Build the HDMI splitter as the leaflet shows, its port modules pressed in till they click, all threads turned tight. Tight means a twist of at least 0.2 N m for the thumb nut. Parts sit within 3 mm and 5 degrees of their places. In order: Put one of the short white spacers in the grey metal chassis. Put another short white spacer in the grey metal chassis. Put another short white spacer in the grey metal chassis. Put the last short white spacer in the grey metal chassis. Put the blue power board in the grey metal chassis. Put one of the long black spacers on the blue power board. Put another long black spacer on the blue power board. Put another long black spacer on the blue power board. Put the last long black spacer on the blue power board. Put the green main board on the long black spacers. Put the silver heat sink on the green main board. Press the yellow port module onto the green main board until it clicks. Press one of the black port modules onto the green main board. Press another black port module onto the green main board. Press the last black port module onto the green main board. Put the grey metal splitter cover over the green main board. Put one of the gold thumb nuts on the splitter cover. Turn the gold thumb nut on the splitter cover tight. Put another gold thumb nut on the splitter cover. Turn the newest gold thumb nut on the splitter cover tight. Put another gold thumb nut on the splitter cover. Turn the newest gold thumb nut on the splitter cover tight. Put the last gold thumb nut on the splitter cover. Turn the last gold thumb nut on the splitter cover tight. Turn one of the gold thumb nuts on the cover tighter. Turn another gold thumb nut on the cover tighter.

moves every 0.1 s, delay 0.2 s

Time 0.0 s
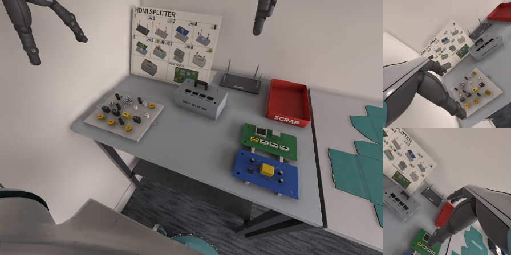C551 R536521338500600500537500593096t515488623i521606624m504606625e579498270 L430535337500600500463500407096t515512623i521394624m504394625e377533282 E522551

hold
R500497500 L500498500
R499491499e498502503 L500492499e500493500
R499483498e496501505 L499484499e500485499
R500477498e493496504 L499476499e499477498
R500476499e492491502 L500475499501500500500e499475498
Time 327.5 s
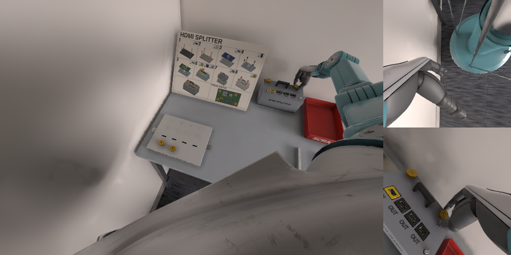C557 R632629396500600500509500600012t515527624i515567626m507543574e603566309 L450706193531570436528429435096t515512623i521394624m504394625e451596167 E474557

Rt500508498i501489497m500500499
Rt501517494i503479493m500500497
Rt503525491i505473489
R500500499500501500500i505475490m500500497
R500500499500506500500t503524491i502475490m500500497
R499500500500512500500t505524491i496476489m500500497
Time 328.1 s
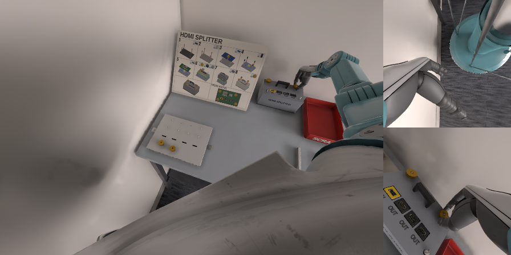C557 R632629396500600500509500600008t515530624i515564625m507543573e603566309 L450706193531570436528429435096t515512623i521394624m504394625e451596166 E474557

R500499500500515500500t507524491m500500497
R502499500500516500500
R501500500500516500500t509524491i500475490m500500497e504500495
R500499500500516500500
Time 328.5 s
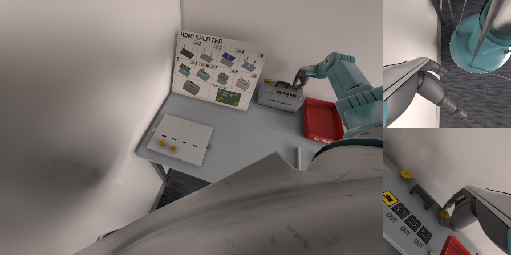C557 R632629396500600500523500597007t512531624i520563625m507543569e605567306 L450706193531570436528429435096t515512623i521394624m504394625e451596166 E474557

R500499500500517500500t509524491m500500497
R500500500500517500500
R499500500500516500500t511525491i496475489m500501498
R499500500500516500500
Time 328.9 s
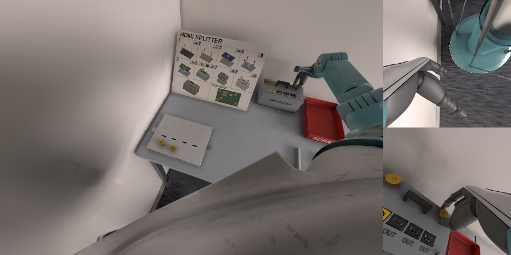C557 R632629396500600500545500589006t512531624i524562626m507543566e605568305 L450705193531570436528429435096t515512623i521394624m504394625e451596166 E474557

R500500500500516500500t512525491m500501499
R501500499500516500500t511525490i502476490m500501499
R500500499500511500500
hold
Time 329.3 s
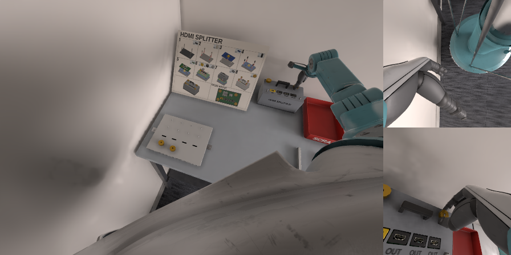C557 R632629396500600500562500578008t514530624i517563625m507544564e603569306 L450705192531570436528429435096t515512623i521394624m504394625e451596166 E474557

hold
R500500500500507500500
R500500500500513500500
R499500500500516500500
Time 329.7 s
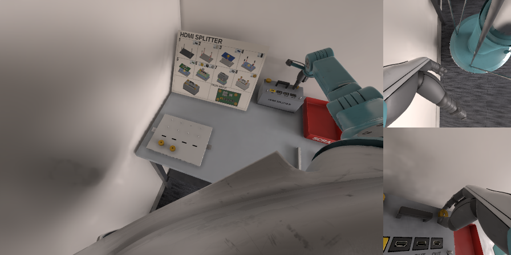C557 R632629396500600500571500570009t517530624i519563626m507545563e601569308 L450705193531570436528429435096t515512623i521394624m504394625e451596166 E474557

R499500500500517500500
R500500500500517500500
R501500499499515500500
R501499498499510500500t500520492i501476489
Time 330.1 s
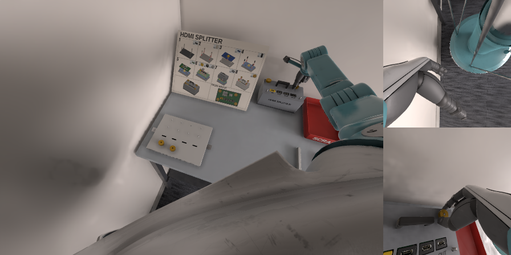C557 R632629397500600501584500554008t518531624i519563626m507545563e597569311 L450705193531570436528429435096t515512623i521394624m504394625e451596166 E474557

hold
Rt493508498i502482492
hold
Rt491486506i498510503m499499512
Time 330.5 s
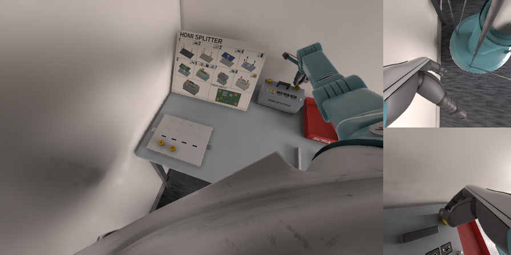C557 R632629396500600500591500541000t525548618i517553622m507545563e593567315 L450705192531570436528429435096t515512623i521394624m504394625e451596166 E474557

Rt492491506
Rt493493504
Rt494496503m500500503
Rt494498502
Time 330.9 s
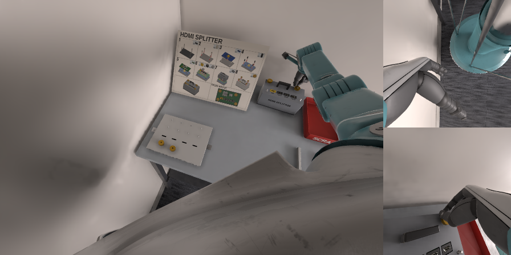C557 R632628397500600500591500541000t521545621i516559624m506543571e593567316 L450705193531570436528429435096t515512623i521394624m504394625e451596166 E474557

R500500500500500500500i500501500
Rt495498500i501496499
Rt497509496i502486496m500500497
Rt499518491i504477492
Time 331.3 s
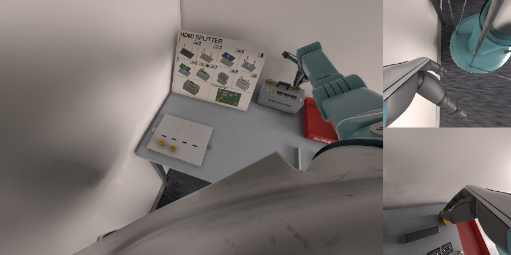C557 R632628397500600501591500540000t519545623i515563625m506543574e593567316 L450705193531570436528429435096t515512623i521394624m504394625e451596166 E474557

Rt499519490i503479491m500500497
Rt498513494i502486494m500500497
Rt495492502i494505501m500500503
R501500499t496494502i490505502
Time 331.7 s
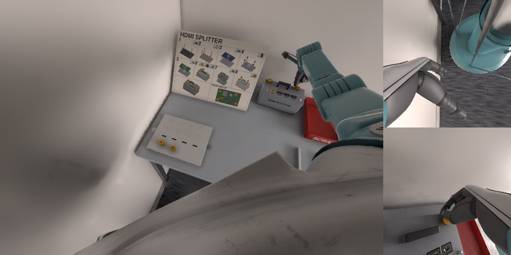C557 R632628397500600500591500541000t520548622i526555624m506543571e593567316 L450705193531570436528429435096t515512623i521394624m504394625e451596166 E474557

Rt497494502
Ri500498501
Ri500496500
R500498499t495484502i499502500
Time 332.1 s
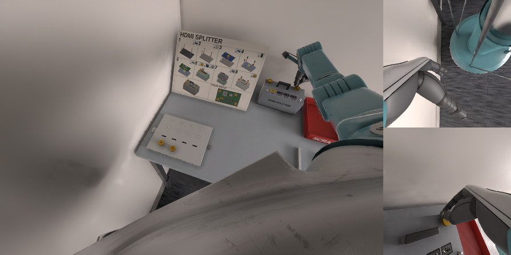C557 R632628397500600501591500541000t519547622i516560626m506543574e593567316 L450705193531570436528429435096t515512623i521394624m504394625e451596166 E474557

R500489498t495475502i499509500
R496480496500499500500t494467501i499514500
R484475492500496500500t498480500
R470476486500493500500t500495500
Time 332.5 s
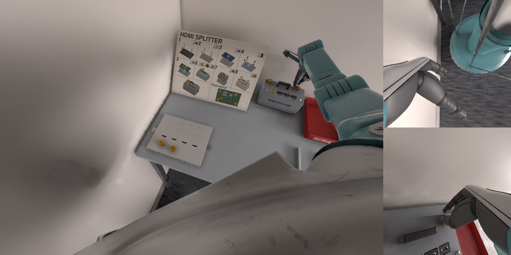C557 R632626397500600500591500541002t516536624i516561626m506544575e594567315 L450705192531570436528429435096t515512623i521394624m504394625e451596166 E474557

R460482479500492500500t502503500
R453488475499491501500t501505500
R451492475499491501500t501503500
R451495475499491501500
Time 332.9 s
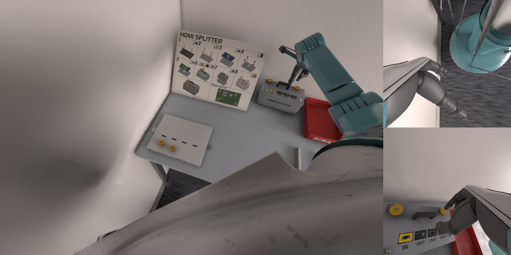C557 R619616390501600501587499549023t515519624i515572626m506544575e603571305 L450705193531570436528429435096t515512623i521394624m504394625e451596166 E474557

R451497475499491500500e505508485
R450498475499491500500e502507489
R450500475499491501500
R450501475500490501500
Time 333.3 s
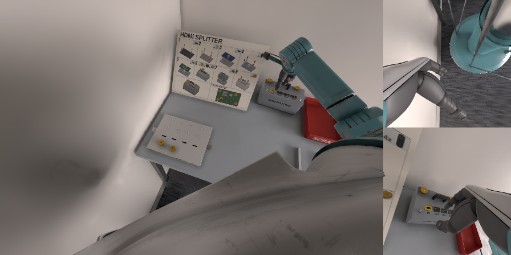C557 R598614379501600501580499560021t515522624i515573626m506544575e606575297 L450705193531570436528429435096t515512623i521394624m504394625e451596166 E474557

R450501475500490501500
R451501475499491501500
R451502476499491500500
R451503476499491500500e486511502
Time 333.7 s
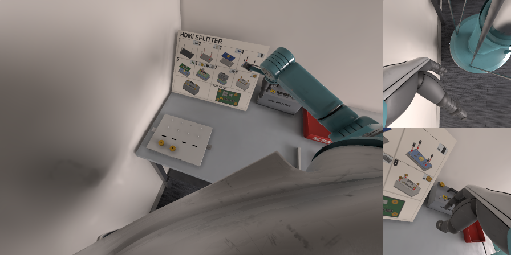C557 R580614370500600501572499570021t515522624i515573626m506544575e605579294 L450705193531570436528429435096t515512623i521394624m504394625e451596166 E474557

R451504476500491500500e484511503
R451505475500491500500e481513503
R451505475499491501500e478516503
R452505475499491501500e476516503
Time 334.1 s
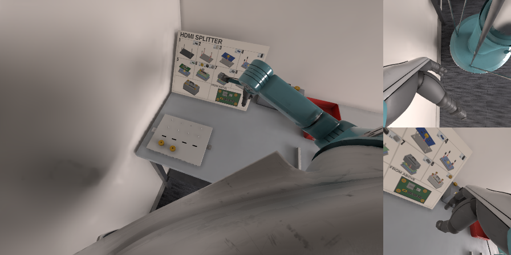C557 R560615360501600501562499578021t515522624i515573626m506544575e599584294 L450706193531570436528429435096t515512623i521394624m504394625e451596167 E474557

R452507475499491500500e473515502
R451507476500490500500e471514502
R451508476500490500500e466519495
R452510475500491501500e458526483
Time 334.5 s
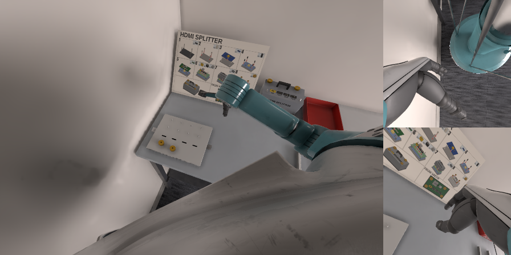C557 R536618348501600500550500587021t515522624i515573626m506544575e588591295 L450705193531570436528429435096t515512623i521394624m504394625e451596166 E474557

R452510475499491501500e459522482
R453511475499491500500
R453513476500491500500
R453515476500491500500
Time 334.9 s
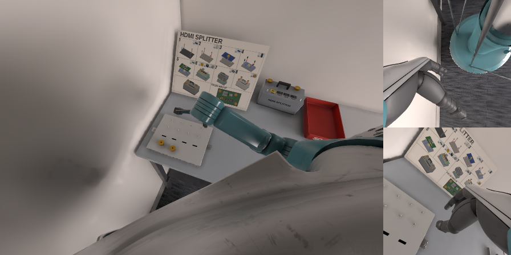C557 R516622337500600500538500593021t515522624i515573626m506544575e573599291 L450705193531570436528429435096t515512623i521394624m504394625e451596166 E474557

R454516476500491500500
R456517477500491500500
R462517481500492501500e478502494
R469515484500494501500e483501496
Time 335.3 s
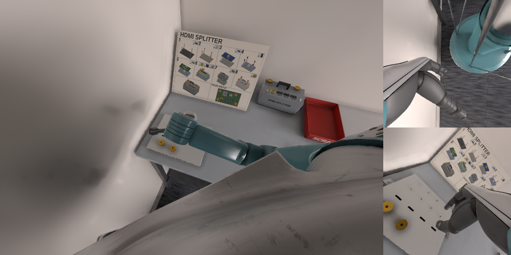C557 R496628327501600500525500597021t515522624i515573626m506544575e559603287 L450705193531570436528429435096t515512623i521394624m504394625e451596166 E474557

R478511489500495501500
R486507493
R494504497
hold
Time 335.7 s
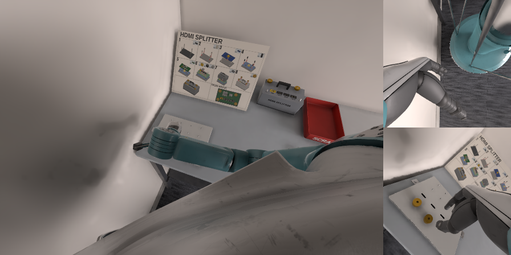C557 R485634321500600500517500599021t515522624i515573626m506544575e551603285 L450705193531570436528429435096t515512623i521394624m504394625e451596166 E474557

hold
hold
hold
R498508499
R496518499
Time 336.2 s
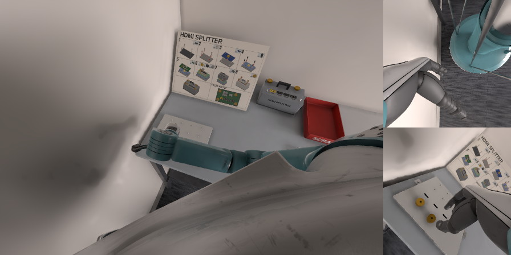C557 R484634321500600500517500599021t515522624i515573626m506544575e550604284 L450705193531570436528429435096t515512623i521394624m504394625e451596166 E474557

R496525499
R498526500
R499522500
R500516500
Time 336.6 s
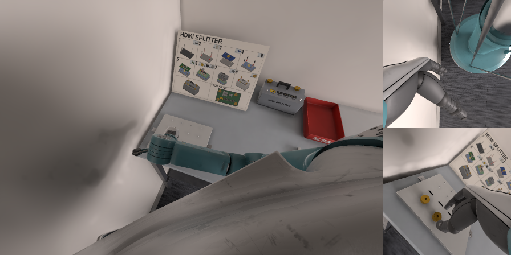C557 R482642320500600500517500599021t515522624i515573626m506544575e550604283 L450705193531570436528429435096t515512623i521394624m504394625e451596166 E474557

R500509500
hold
hold
Rt500502500i500495499
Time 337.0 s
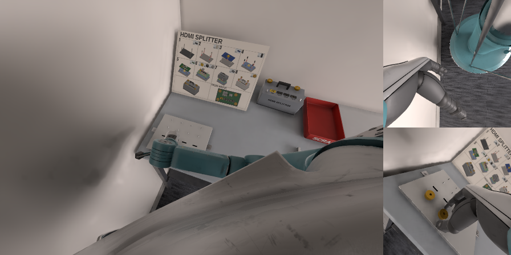C557 R482648320500600500517500599021t515522624i515572626m506544575e550605281 L450705193531570436528429435096t515512623i521394624m504394625e451596167 E474557

Rt500504500i500493499
Ri500494500
Rt500504500i500496500
Rt500504500i500496500
Ri500494500
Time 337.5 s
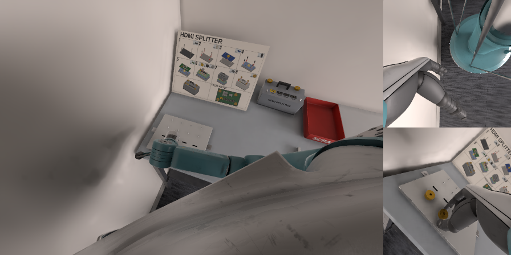C557 R482648320500600500517500599015t515525624i515567626m506543574e550605281 L450705193531570436528429435096t515512623i521394624m504394625e451596166 E474557

Rt500504500
Rt500499500i500498500
Rt500504499i501495498m500500499
Rt500508498i501491497m500500497
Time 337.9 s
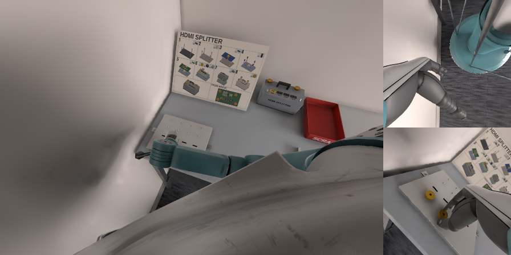C557 R482648320500600501517500599011t515528624i515564626m506543574e550605281 L450705193531570436528429435096t515512623i521394624m504394625e451596166 E474557

R500499499t501511497i502489496
R500490500m500500497
R501479501499499500500m500500497
R509467507499498500500m500500497e508496513
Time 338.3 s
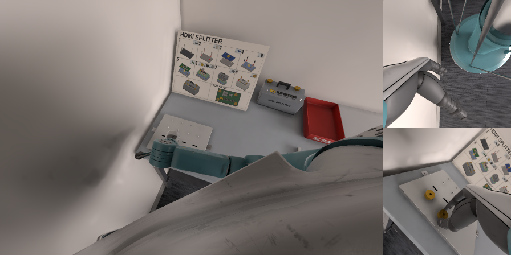C557 R482647320500600500517500599010t515528624i515562625m506544572e550605281 L450705193531570436528429435096t515512623i521394624m504394625e451596166 E474557

R520462513500496500500m500500497e517495518
R532464520500495500500e528494519
R540471524500495499500t501510498i501490498m500500497e536492517
R544477527500495499500e541489515
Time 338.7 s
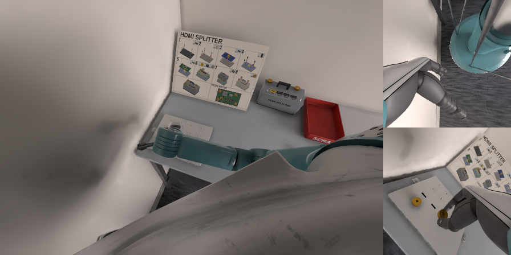C557 R488634324500600500512500599010t515528624i516562625m506544568e554603286 L450705193531570436528429435096t515512623i521394624m504394625e451596166 E474557

R546482528500495500500e545487513
R547486528500495500500m500500497e547485511
R547488529500496500500e547481508
R547490529500496500500e547477505
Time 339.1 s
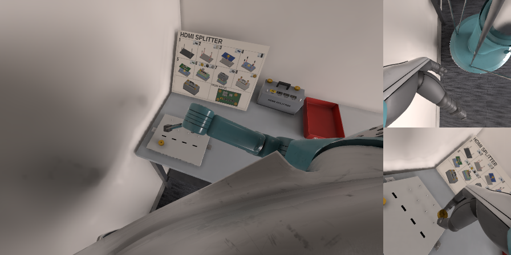C557 R507624335500600500505500600010t516528624i515563626m506544566e571599292 L450705193531570436528429435096t515512623i521394624m504394625e451596166 E474557

R548491529500495500500m500501498
R549493529500495499500
R549494530500495499500
R548495530500495500500
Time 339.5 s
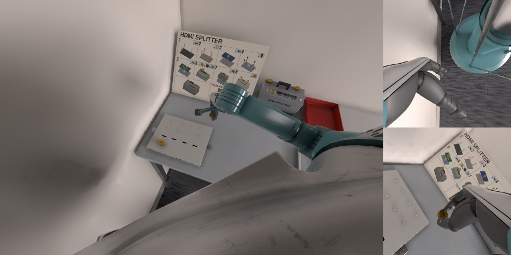C557 R527620347500600499498501600010t516528624i515563626m507544563e591590294 L450706193531570436528429435096t515512623i521394624m504394625e451596166 E474557

R548496529500495500500
R549497529501495500500
R549497529501495500500
R548498530500495500500e523464499
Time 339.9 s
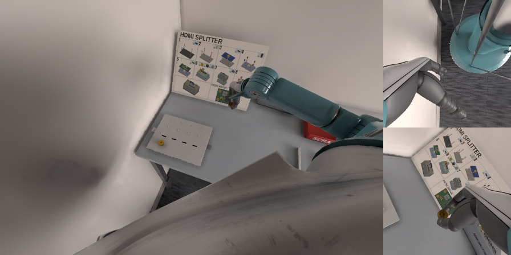C557 R547619360501600499490501600010t516528624i515563626m507545562e607576293 L450705193531570436528429435096t515512623i521394624m504394625e451596166 E474557

R548499530500495500500
R549499530500496500500
R549500529500496500500
R548502530501495500500
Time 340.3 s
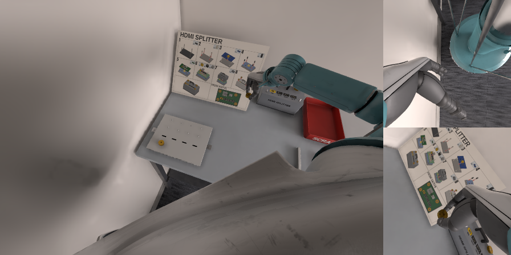C557 R568618372500600499483501599010t516528624i515563626m507545562e617562293 L450706193531570436528429435096t515512623i521394624m504394625e451596167 E474557

R547504529501495500500
R543506526500496500500
R536508522500496499500
R524510514
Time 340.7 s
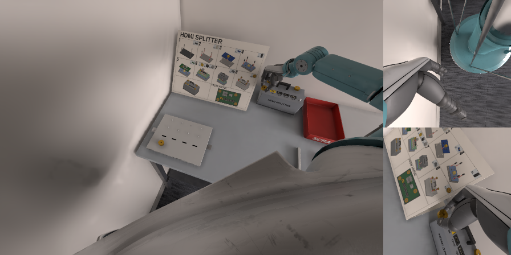C557 R588619385500600500477500597010t516528624i515563626m507545562e619555295 L450706193531570436528429435096t515512623i521394624m504394625e451596167 E474557

R513511507
R505507503500499500500
hold
hold
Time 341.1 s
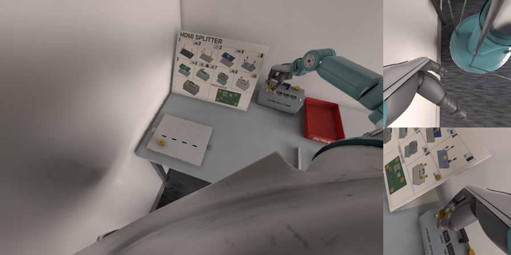C557 R596623390500600500474501596010t516528624i515563626m507545562e615560298 L450706193531570436528429435096t515512623i521394624m504394625e451596166 E474557

hold
R499501500
R498503500501500500500
R497505501501500501500
R497505501501500501500
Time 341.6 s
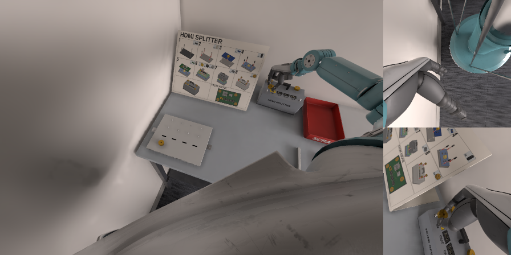C557 R597623390500600500473500596010t516528624i515563626m507545562e615560298 L450706193531570436528429435096t515512623i521394624m504394625e451596167 E474557

R497504501501500501500
R498504500
R500504500
R500503500t500510498i502490497
